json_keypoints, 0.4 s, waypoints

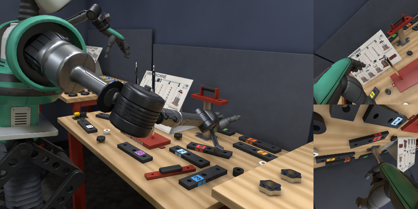R 652 -334 175, 99 -13 11, 17 78 -60, 35, tips 15 12 125, 15 81 126, 6 44 75, -10 40 66, -21 39 60. L 464 221 381, 0 0 -100, -100 0 0, 96, tips 15 12 123, 21 -106 124, 4 -106 125, -13 -107 122, -28 -104 102. Base. Camera -137 -938 483, 57 78 -25, 81 -58 2
{"right": {"points": [534.2, -318.2, 161.6, 647.7, -355.1, 191.7, 657.1, -312.1, 158.8], "thumb": [15.2, 12.3, 124.7], "index": [15.2, 80.7, 125.6], "middle": [5.7, 43.9, 74.6], "ring": [-10.0, 39.6, 65.9], "little": [-21.1, 39.0, 60.0]}, "left": {"points": [463.8, 220.9, 501.0, 405.7, 220.8, 381.0, 521.7, 220.9, 380.9], "thumb": [15.0, 12.0, 123.1], "index": [21.1, -105.6, 124.2], "middle": [4.0, -106.2, 125.3], "ring": [-12.6, -106.9, 121.5], "little": [-28.1, -104.4, 102.2]}, "base": [0.0, 0.0, 0.000]}

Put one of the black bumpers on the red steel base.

{"right": {"points": [549.3, -321.4, 203.7, 629.1, -394.9, 145.5, 659.2, -350.3, 156.4], "thumb": [15.3, 12.9, 124.7], "index": [15.2, 80.9, 125.6], "middle": [6.0, 43.5, 75.3], "ring": [-10.2, 39.7, 65.8], "little": [-20.7, 39.0, 59.8]}, "left": {"points": [463.9, 221.0, 501.0, 405.9, 220.9, 381.0, 521.9, 221.0, 380.9]}, "base": [0.1, 0.0, 0.000]}
